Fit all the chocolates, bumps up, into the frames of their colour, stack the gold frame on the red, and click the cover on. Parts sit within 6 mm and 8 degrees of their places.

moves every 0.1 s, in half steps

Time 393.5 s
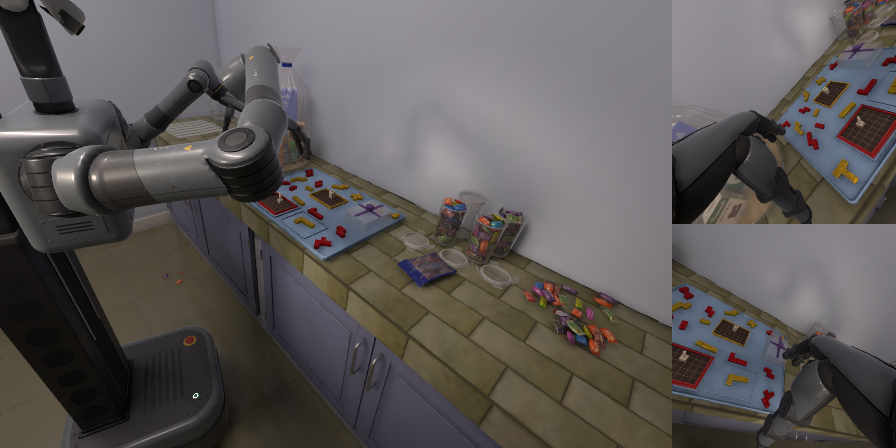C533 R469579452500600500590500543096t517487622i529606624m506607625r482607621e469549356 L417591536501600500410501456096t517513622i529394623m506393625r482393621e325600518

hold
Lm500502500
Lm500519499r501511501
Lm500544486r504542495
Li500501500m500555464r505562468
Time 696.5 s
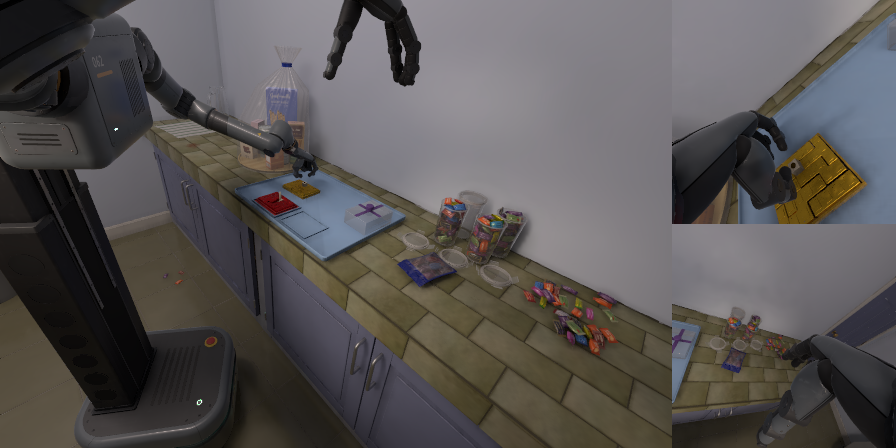C533 R512517379500600500599500517096t517489623i529604624m506605625r482605621e444503305 L479634539500600500424500435012t517473608i526434610m506456575r487460567e371567523

Lt500510510i501487512m500497517
Lt500523515i502472515m500479539
Lt500530512i503468509m500455544
Lt500528504i502476501m500446530
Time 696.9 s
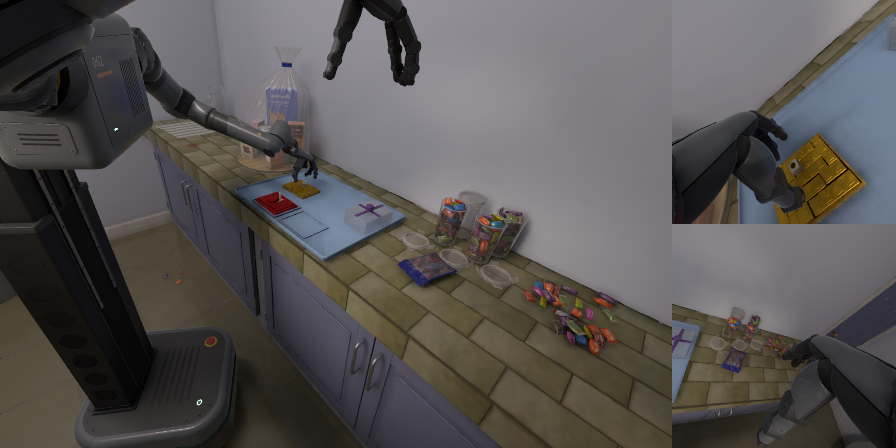C533 R512517379500600500599500517096t517489623i529604624m506605625r482605621e444503305 L479634539500600500424500435058t517495623i528405625m506436615r487460567e371567523

Lm500459510
Lt500508498m500477500
hold
hold
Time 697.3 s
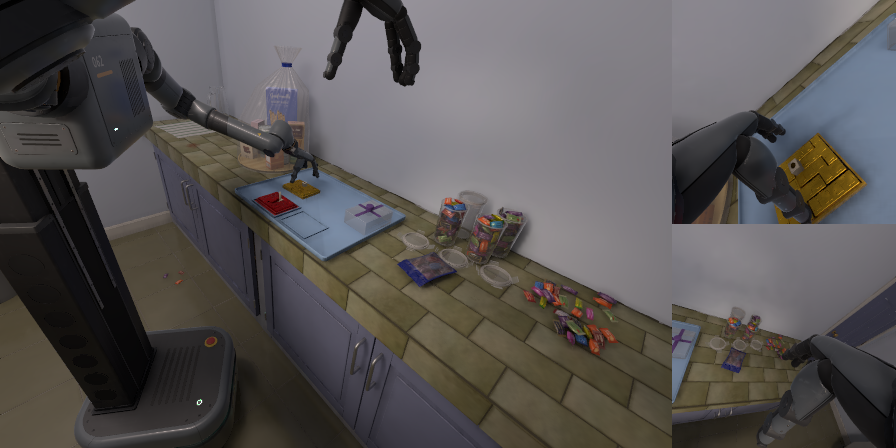C533 R512517379500600500599500517096t517489623i529604624m506605625r482605621e444503305 L479634539500600500424500435096t516513622i529394623m506393625r487460567e371567523

Lt500499500i499505501m500501500
Lt500494502i499511501m500508500
L500502500t500488502i499515501m500512500
Lt500484501i499512500m500512500
L501500498i499512500m500512500
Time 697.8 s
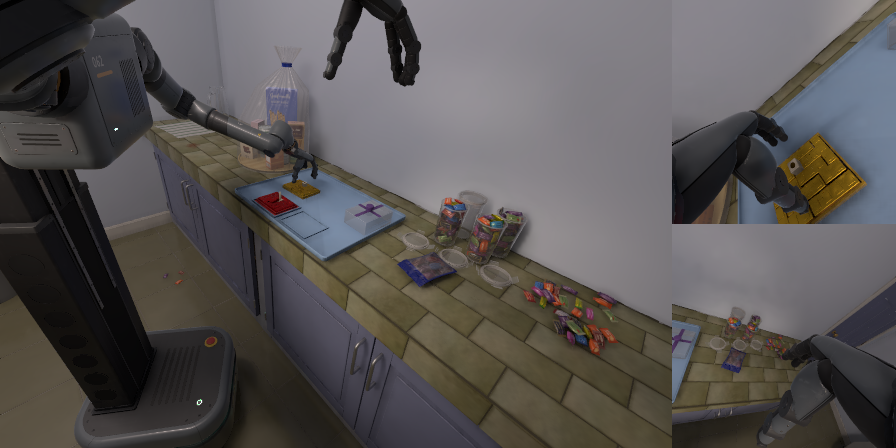C533 R512517379500600500599500517096t517489623i529604624m506605625r482605621e444503305 L479634539500600500424500435077t517501624i528410625m506404625r487460567e371567523

Lt500491499i499511500m500512500
Lt500490500i499512500m500512500
Lt500487500i499512500m500512500
Lt500488500i500505500m500512500
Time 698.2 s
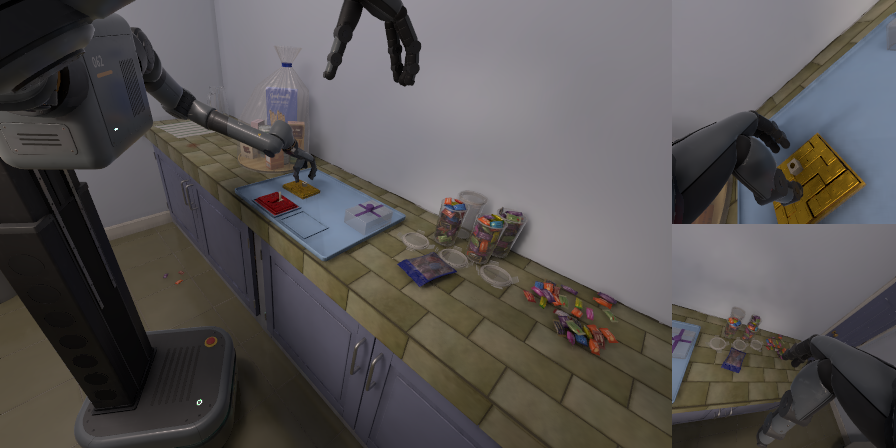C533 R512517379500600500599500517096t517489623i529604624m506605625r482605621e444503305 L479634539500600500424500435049t517487624i526425625m506420625r487460567e371567523

Lt500490500i499505500m500510500
Lt500498500m500505500
Lt500497500m500503500
Lt500500499
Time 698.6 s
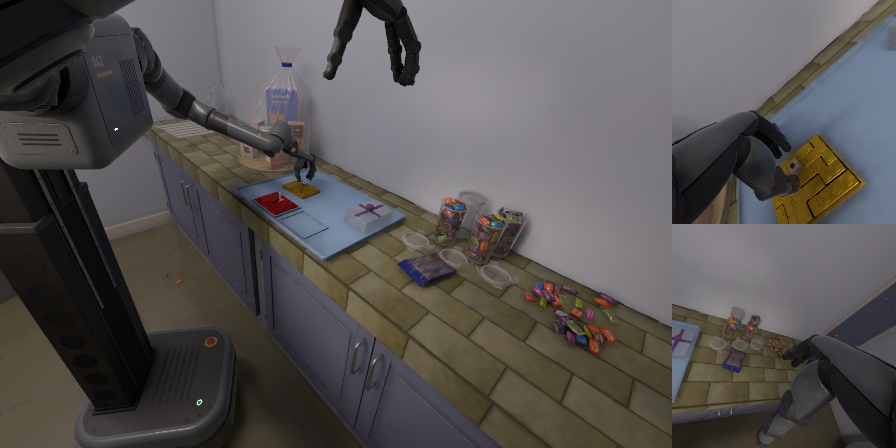C533 R512517379500600500599500517096t517489623i529604624m506605625r482605621e444503305 L479634539500600500424500435033t517479623i526429625m506430625r487460567e371567523

Lt500495499i500503499m500503499r500500499
Lt500498500i500501500m500501500r500499500
L500500500500502500500t500498500i500502500m500501500
L500502500i500499500m500499500r500500501
L500504500m500499500
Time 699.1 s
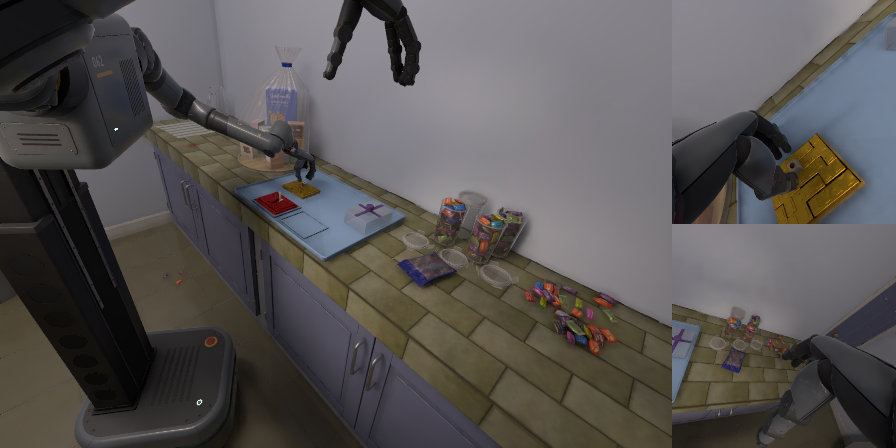C533 R512517379500600500599500517096t517489623i529604624m506605625r482605621e444503305 L479634539500600500424500435028t517476623i526431625m506431624r487459567e371567523

L500504500
L500504500
L500506500
L500506500
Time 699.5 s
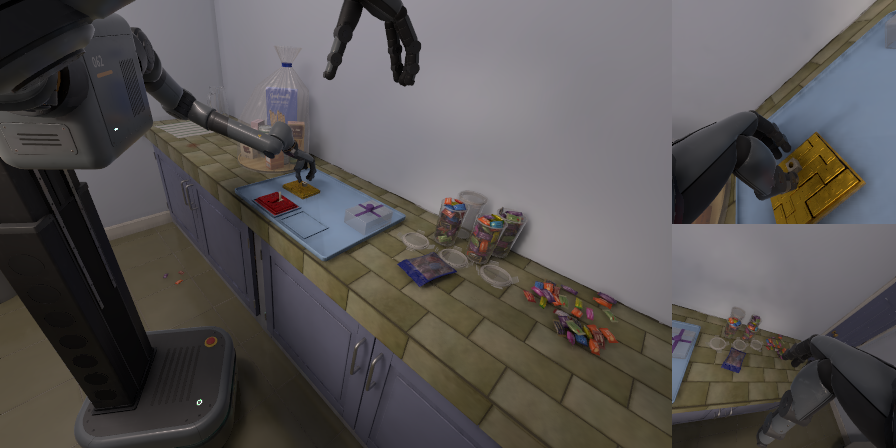C533 R512517379500600500599500517096t517489623i529604624m506605625r482605621e444503305 L479635539500600500424500435029t517476623i526430624m506430624r487460567e371567522

L500504500
L500504500
L500504500
L501504498
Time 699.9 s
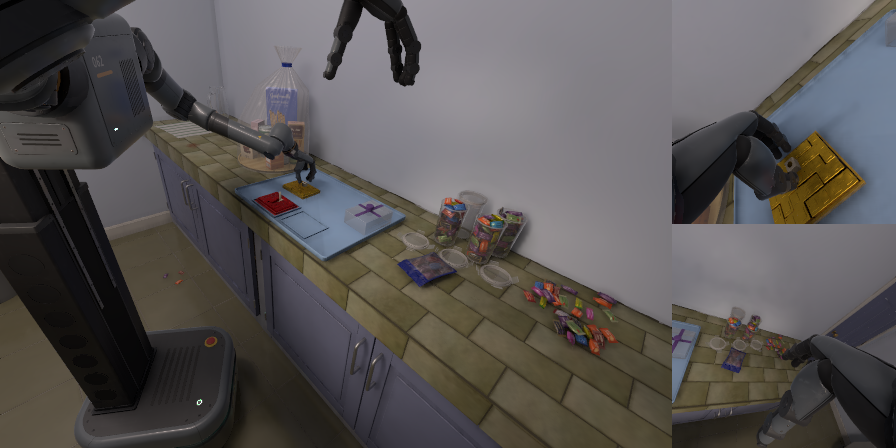C533 R512517379500600500599500517096t517489623i529604624m506605625r482605621e444503305 L479636539500600500424500435029t517476623i526430624m506430624r487460567e371568522

L501504498
L500504500500502500500
L500504500
hold
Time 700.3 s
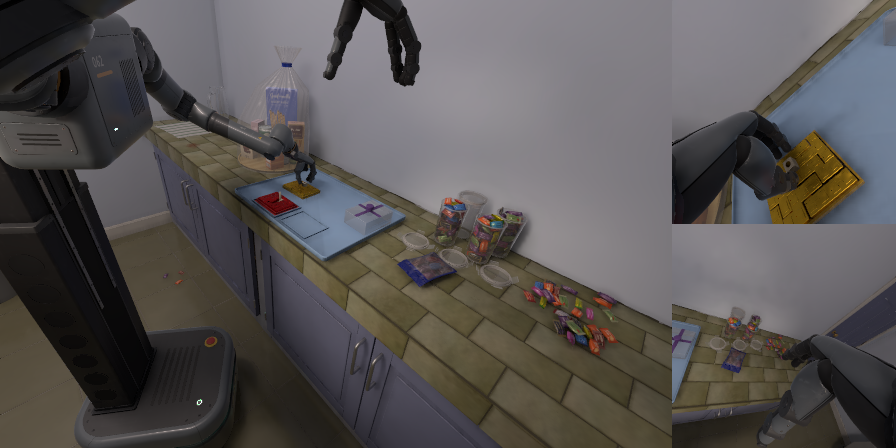C533 R512517379500600500599500517096t517489623i529604624m506605625r482605621e444503305 L479637539500600500423500436029t517476623i526430624m506430624r487460567e372568522

L500502500
L500502500
L500502500
hold
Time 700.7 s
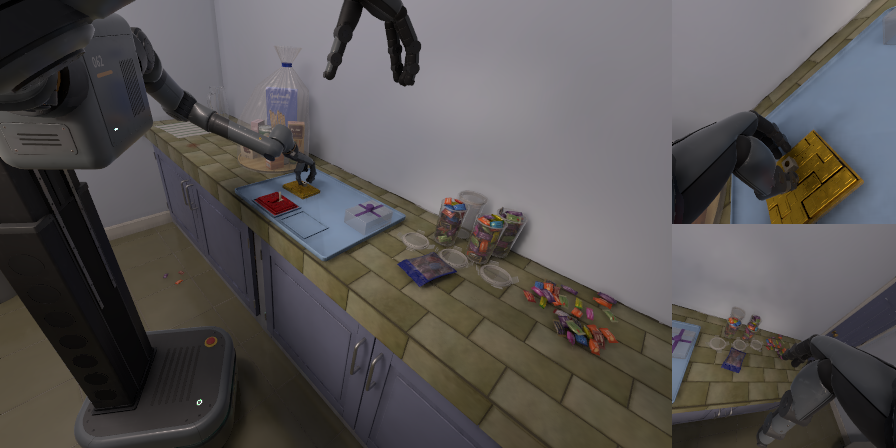C533 R512517379500600500599500517096t517489623i529604624m506605625r482605621e444503305 L479638539500600500423500436029t517476623i526430624m506430624r487460567e372568522

hold
hold
L498506499
L498510499
L499508502
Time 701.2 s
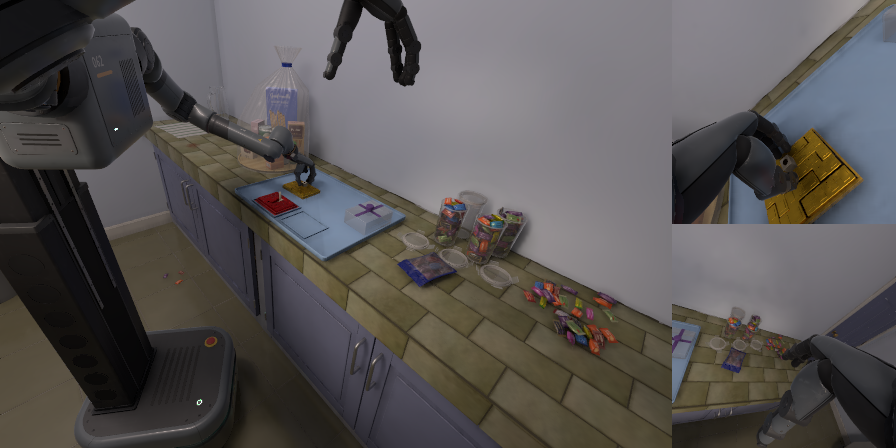C533 R512517379500600500599500517096t517489623i529604624m506605625r482605621e444503305 L479639539500600500423500436029t517476623i526430624m506430624r487460567e372569521

L500506500
L500504500
hold
Lt500499500i500502500m500502500
Lt500497500i500504500m500505500
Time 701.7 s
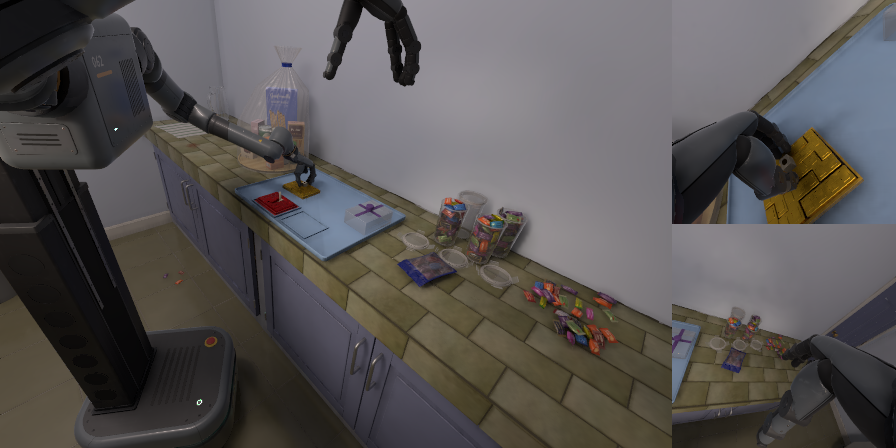C533 R512517379500600500599500517096t517489623i529604624m506605625r482605621e444503305 L479640539500600500423500436029t517476623i526430624m506430624r487460567e372569521

hold
Lt500497500i500504500m500505500
Lt500497500i500504500m500505500
Li500504500m500505500
